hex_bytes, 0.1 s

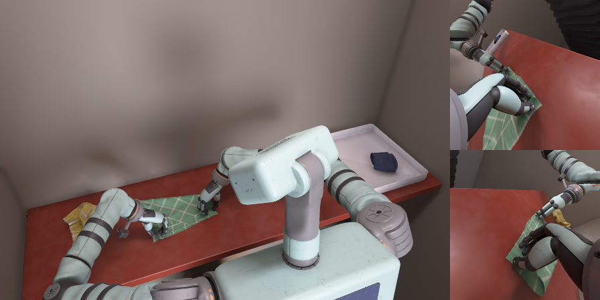R -60 935 826, -1 100 0, -86 -1 -51, 16, tips 12 22 104, 17 54 105, 3 47 106. L -220 935 731, 0 100 1, -93 0 -37, 5, tips 13 -32 104, 18 -53 105, 3 -47 105. Base. Camera 947, -1 63 77, 100 1 0

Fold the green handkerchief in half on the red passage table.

800800800800800800EE88018517EC7FF7CA7F27FF8117EF800800800800800800FB48008008008007F17FC8007EB800800800800
